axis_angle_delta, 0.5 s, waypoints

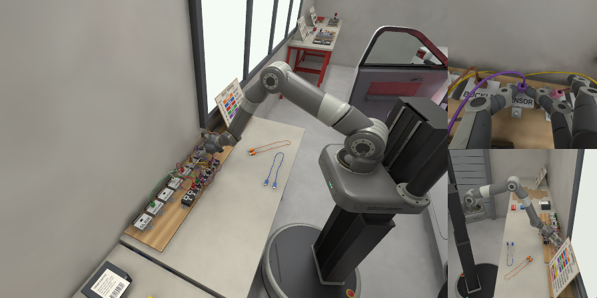R 720 -369 75, 68 -35 -65, -34 -93 15, 11, tips 0 -20 175, 30 96 176, 0 15 177, -30 95 176. Base. Camera 528 639 951, 4 -76 -65, -100 -4 -1

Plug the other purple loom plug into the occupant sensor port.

position: 0.2 0.0 -1.8; rotation: 0.20 -0.04 -0.98 0.7; gripper: 0.0; thumb: 0.0 2.2 -1.0; index: 0.0 -0.1 0.1; middle: 0.0 -3.2 -1.7; ring: 0.0 -0.1 0.0
base: 0.0 0.0 0.0
